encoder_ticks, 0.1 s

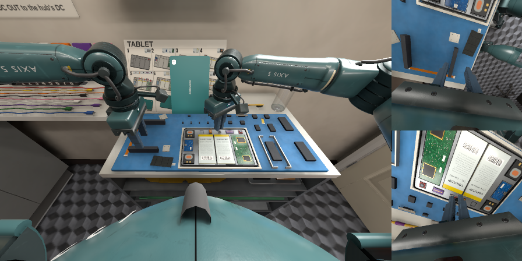R joints 98 28 -94 99 -83 90 34, 450 -83 61, 0 -1 -100, -59 81 -1, 9. L joints 116 47 -106 123 -73 83 -17, 365 162 93, 0 0 -100, -100 -1 0, 39. Torso joints 259. Base. Head 0 46. Camera 110 0 388, 70 0 -72, 0 -100 0
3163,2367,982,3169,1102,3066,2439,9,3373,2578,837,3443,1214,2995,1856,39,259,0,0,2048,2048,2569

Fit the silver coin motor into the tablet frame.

3152,2276,973,3096,1093,3051,2648,0,3373,2579,837,3443,1215,2995,1856,39,259,0,0,2048,2048,2568
